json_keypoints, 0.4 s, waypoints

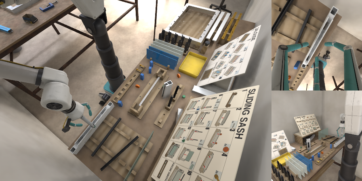R 260 -497 922, 0 0 -100, -100 9 0, 67, tips 0 -41 199, 34 20 199, -34 20 199. Base. Camera 626 -524 1590, -31 40 -86, 86 51 -7
{"arm": {"points": [260.1, -497.8, 1041.5, 303.0, -501.2, 921.3, 216.3, -493.3, 921.7], "thumb": [0.0, -40.9, 198.7], "index": [34.3, 19.9, 198.9], "middle": [-34.0, 19.9, 198.8]}, "base": [0.0, 0.0, 0.000]}

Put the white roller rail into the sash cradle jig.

{"arm": {"points": [259.0, -497.4, 1022.3, 306.4, -500.2, 902.2, 211.4, -494.6, 902.3], "thumb": [0.0, -43.9, 199.7], "index": [39.0, 22.6, 199.6], "middle": [-38.7, 22.6, 199.6]}, "base": [0.1, -0.2, 0.000]}
